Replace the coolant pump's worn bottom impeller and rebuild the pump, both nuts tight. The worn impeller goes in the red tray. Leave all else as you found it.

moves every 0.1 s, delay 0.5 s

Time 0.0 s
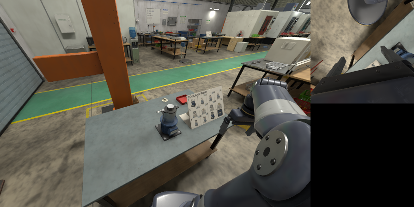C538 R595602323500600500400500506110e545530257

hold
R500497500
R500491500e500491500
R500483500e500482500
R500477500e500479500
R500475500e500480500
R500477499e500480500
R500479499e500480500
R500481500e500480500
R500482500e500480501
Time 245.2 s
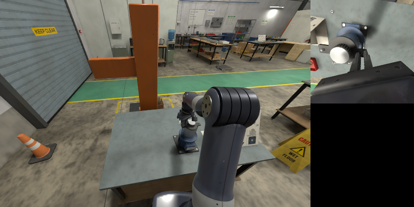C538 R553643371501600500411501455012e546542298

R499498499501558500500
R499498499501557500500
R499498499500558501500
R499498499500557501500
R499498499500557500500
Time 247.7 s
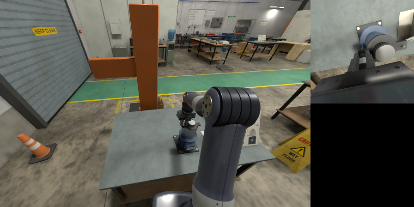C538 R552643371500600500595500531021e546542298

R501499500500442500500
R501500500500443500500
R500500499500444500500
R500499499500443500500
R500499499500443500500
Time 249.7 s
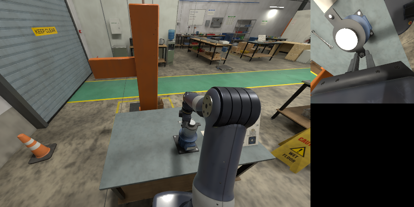C538 R552643371500600500494500400021e547542298

R501499499
R501499499500500500479
hold
hold
hold
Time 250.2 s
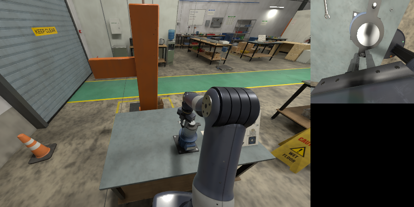C538 R552643371500600500562500422021e546542298

R500499500501504500500
R500499500501525500500
R500499500500546500500
R500500500500554501500
R500500499501557501500
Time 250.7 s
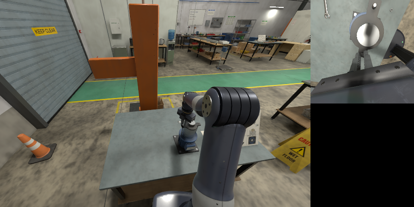C538 R553643371500600500563500422013e546542298

R500500499500558500500
R500500499500557500500
R500500499500557500500
R500500499500558501500
R500500499500556501500
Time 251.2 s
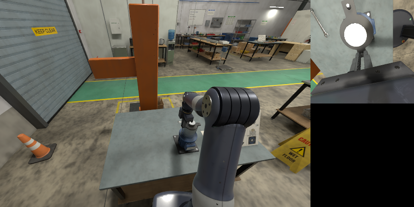C538 R553643371500600500510500400012e546542298

R500500499500558500500
R500500499500557500500
R500500499500557501500
R500500499500556501500
R499500499500557500500
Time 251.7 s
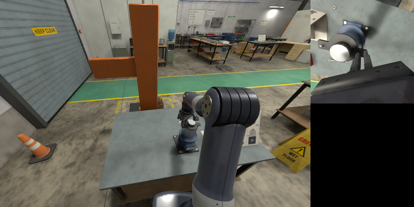C538 R553643371500600500416500445012e546542298

R499500499500558500500
R499500499500558501500
R499500499501557501500
R499500499501557500500
R499500499500556500500
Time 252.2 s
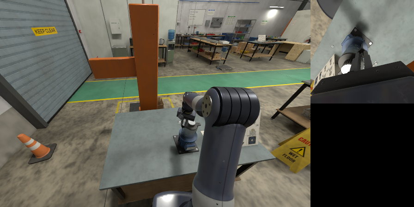C538 R553643371500600500413500549012e546542298

R499500499500558501500
R499500499500558501500
R499500500500558500500
R499500500500556500500
R499500500501553500500
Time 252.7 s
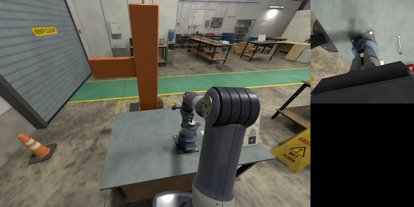C538 R553643371500600500493500600012e546542298

R499500500501533500500
hold
hold
R500499500500500501500
hold
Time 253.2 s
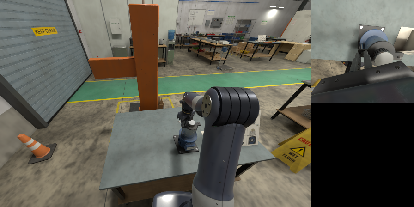C538 R553643371500600499590500543012e546542299

hold
R499499500501499500510
R499499500501500500509
R500500499500500500500
R501500499
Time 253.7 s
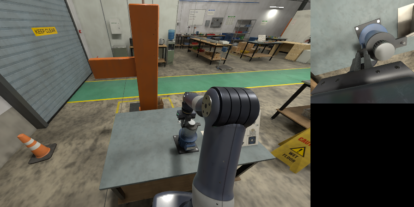C538 R553643371500600500599500514012e546542298

R501499499500495500500
R500499499500475500500
R500499499500454500500
R501500500500445500500
R501500500500444500500
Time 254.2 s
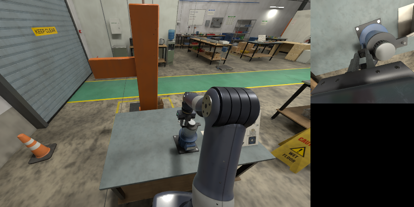C538 R552643371500600500599500514021e546542298

R500500499500443500500
R500499499500444500500
R500499499500443500500
R501499499500443500500
R501499499500443500500
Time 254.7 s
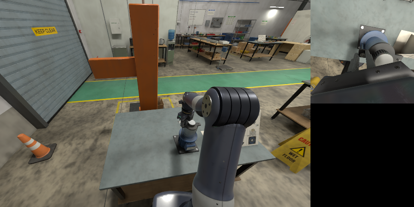C538 R553643371500600500575500567021e546542298

R501500499500442500500
R500500499500442500500
R500499499500443500500
R500499499500444500500
R500500499500444500500
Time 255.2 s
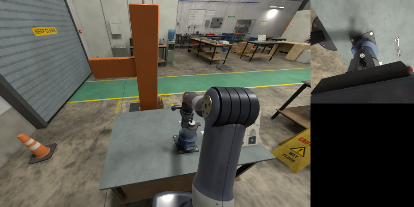C538 R552643371501600500476500597021e546542298

R501500500500442500500
R501500500500443500500
R500499499500442500500
R500499499500443500500
R500499499500443499500
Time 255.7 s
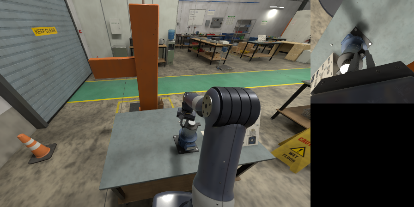C538 R552643371500600500403500524021e546542298

R501500499500442499500
R500499499500442500500
R500499499500443500500
R501499499500444500500
R501500499500447500500
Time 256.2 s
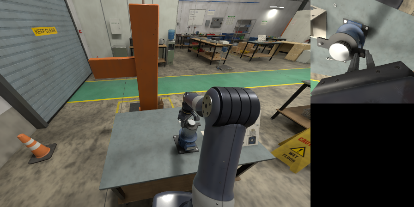C538 R552643371500600500426500432021e547542298

R500500500500467500500
hold
hold
hold
R501499499500500500479
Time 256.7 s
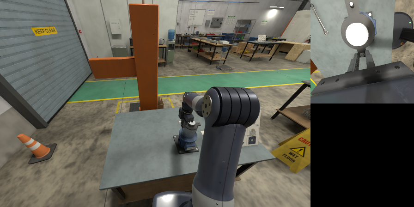C538 R553643371500600500537500407021e546542298

hold
hold
hold
R500500499501513500500
R500500499501536500500
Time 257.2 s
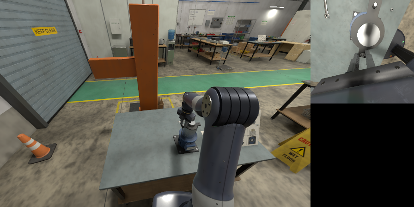C538 R552643371500600500562500422021e546542299

R500500499500552500500
R500500499500557501500
R500500499500557501500
R500500499500557500500
R500500499500556500500
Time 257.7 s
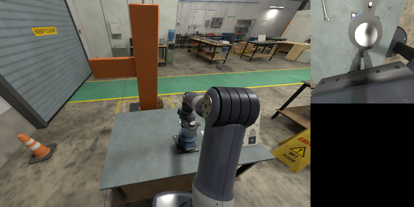C538 R553643371500600500549500413012e546542298

R500500499500556501500
R500500499500557501500
R500500499500558500500
R500500499500557500500
R500500499500556501500
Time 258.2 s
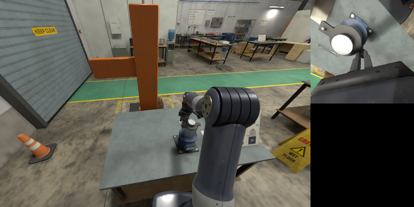C538 R553643371500600500446500416012e546542298

R500500499500556501500
R500500499500558500500
R499500499500557500500
R499500499500558501500
R499500499500557501500
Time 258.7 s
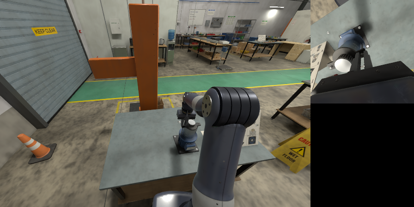C538 R553643371500600500400500508012e546542298

R499500499500557500500
R499500499500556500500
R499500499501558500500
R499500499501558500500
R499500499500556501500
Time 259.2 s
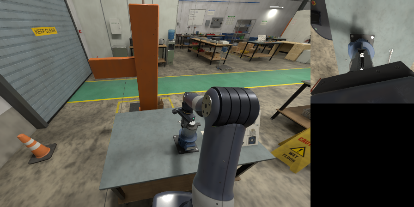C538 R553643371500600500451500587012e546542299

R499500499500557501500
R499500499500557500500
R499500500500545500500
R500500500500522500500
hold
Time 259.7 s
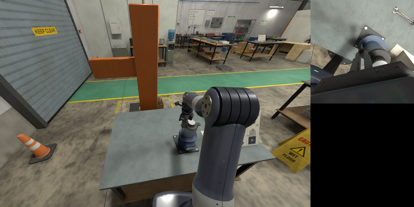C538 R553643371501600500564500577012e546542298

hold
R499500500501499500510
R499500500501499500509
R500499499
hold
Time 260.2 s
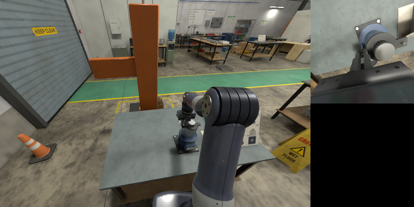C538 R553643371500600500599500514012e546542299

R501499499500496500500
R501500499500476500500
R501500499500455500500
R500499499500444500500
R500499500500443500500
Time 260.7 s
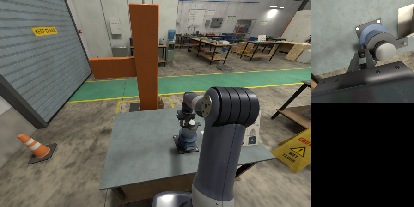C538 R552643371500600500599500515021e546542298

R500499500500444500500
R501500499500443500500
R501500499500442500500
R500499499500444500500
R500499499500443500500
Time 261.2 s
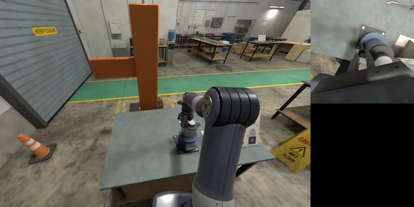C538 R552643371500600500567500574021e546542298

R500499499500443500500
R501500499500443500500
R501500499500443500500
R500500499500443500500
R500499499500444500500
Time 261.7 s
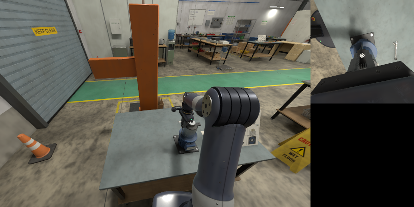C538 R552643371500600500475500597021e546542298

R500499499500442500500
R501499500500442499500
R501500500500443499500
R500500499500443500500
R500499499500442500500
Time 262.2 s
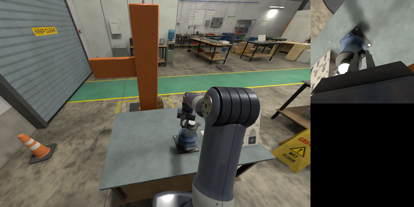C538 R552643371500600500401500513021e547542298

R500499499500443500500
R500499499500443500500
R501499499500442500500
R501499499500443500500
R500500500500447500500
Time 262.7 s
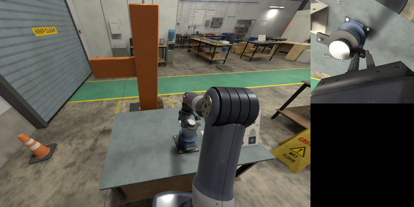C538 R552643371500600500443500418021e546542299

R500500500500467500500
R500499499500489500500
hold
R501500499501500500500
R501500499
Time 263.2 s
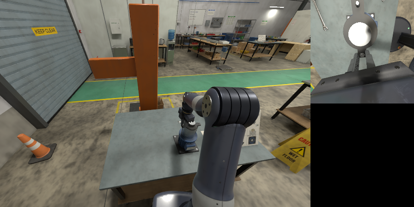C538 R553643371500600500537500407021e546542298

hold
R500499499500500500479
hold
hold
hold
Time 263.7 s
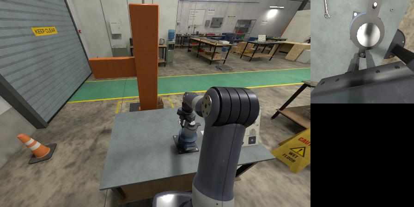C538 R553643371500600500562500422021e546542298

R500500500500504500500
R500500500500524500500
R500500500500546501500
R500500500500556501500
R500500499500556500500
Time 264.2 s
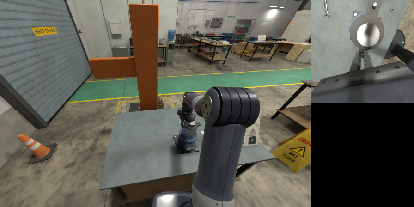C538 R553643371500600500562500422012e546542298

R500500499500557500500
R500500499500558500500
R500500499500557500500
R500500499500556500500
R500500499500557500500
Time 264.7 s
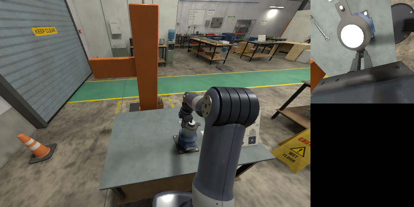C538 R552643371500600500499500400012e546542299

R500500499500557500500
R500500499500558500500
R500500499500557500500
R500500499501556500500
R499500499501556500500
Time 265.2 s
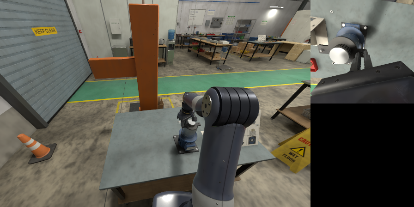C538 R553643371500600500411500455012e546542299

R499500499500557501500
R499500499500557501500
R499500499500557501500
R499500499500558500500
R499500499500558500500
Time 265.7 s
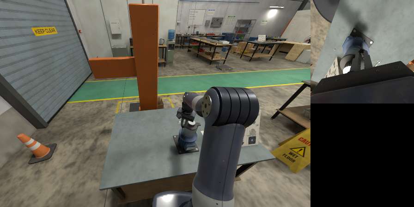C538 R553643371501600500419500558012e546542299

R499500499501558500500
R499500499501558500500
R499500500500557501500
R499500500500556501500
R499500500501553500500
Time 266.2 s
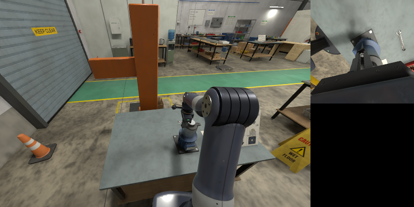C538 R553643371500600500514500599012e546542299

R499500500501533500500
R499500500500512500500
hold
hold
R499500500501499501510
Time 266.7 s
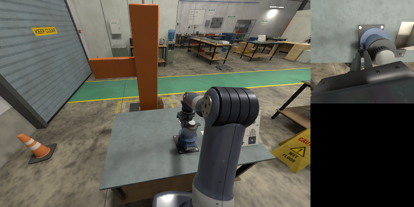C538 R553644371500600500594500534012e546542299

hold
hold
R501499499500500500500
hold
hold
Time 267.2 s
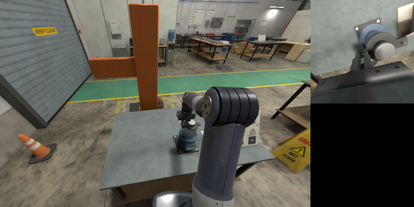C538 R553644371501600500599499514012e546542299

hold
R500485500500500500503
R502470497500498500500
R508468484500488500500
R515475471500476500500
R524491462500464500500
R530509460500455500500
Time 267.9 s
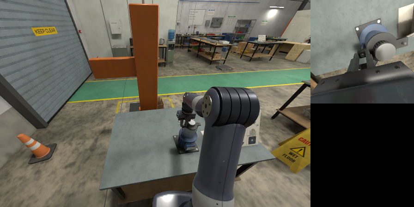C538 R553644371500600500599500515022e546542298

R534524465499451500500
R535533473499451499500
R534539482500452499500
R533542487500452500500
R532543492500455500500
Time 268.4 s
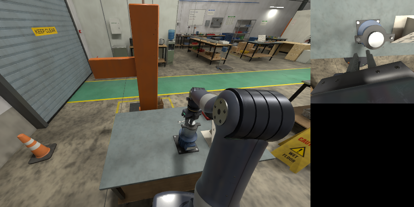C538 R559631360500600501588500547025e548536285

R532544496500458499500
R531545497500459499500
R531546498500458499500
R530545499500459500500
R529544500501460500500
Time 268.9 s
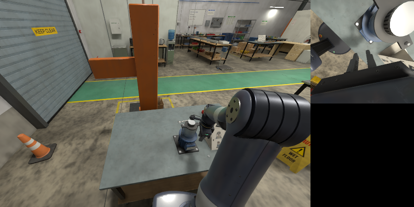C538 R577650347499600500516500599025e555537287

R528542499501463499500
R525536499500467499500
R518527499500475499500
R512519499501483499500
R507510499500490500500
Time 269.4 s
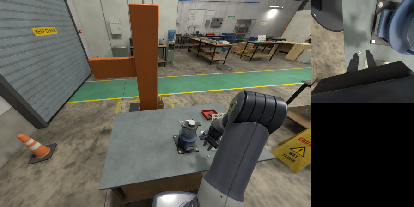C538 R594675346499600500441500581025e570549303

hold
hold
hold
hold
hold
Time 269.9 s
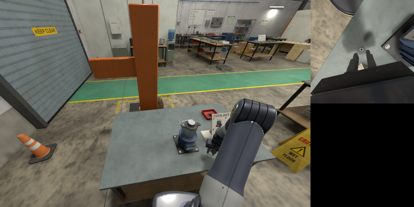C538 R606693346500600500409500541025e582562311

hold
R499499500
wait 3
R499511499501497500500
R498522499501494500500
R498522499
R499515499500498500500
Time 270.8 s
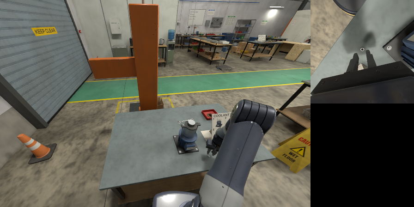C538 R607694346500600500407500536025e582563312

R500510499
R500506499
hold
hold
R500500499
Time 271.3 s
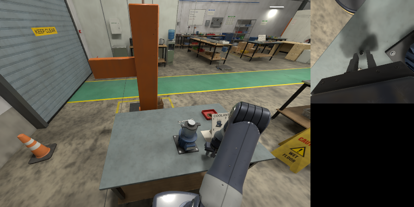C538 R606702346500600500405500530025e584567315

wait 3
R499499500500500499475
hold
R500500499500500500500
hold
R500500499
